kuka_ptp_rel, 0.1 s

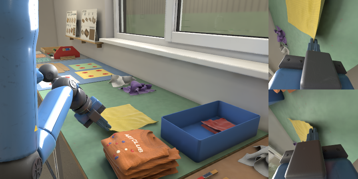R joints -57 -22 127 -31 -81 145, 337 -28 824, 63 3 -78, -78 1 -63, 2. L joints -3 -40 136 -3 -58 -86, 337 209 824, 63 0 -78, -78 0 -63, 2. Torso joints 638. Base. Camera 41 -688 1209, 51 80 -32, 84 -54 0

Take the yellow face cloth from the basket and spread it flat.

R: PTP_REL {A1 1.51, A2 -1.44, A3 0.80, A4 2.02, A5 2.58, A6 -0.65}
R: GRIP(0.3)
L: PTP_REL {A1 0.19, A2 0.03, A3 0.02, A4 0.06, A5 -0.21, A6 -0.14}
L: GRIP(0.0)
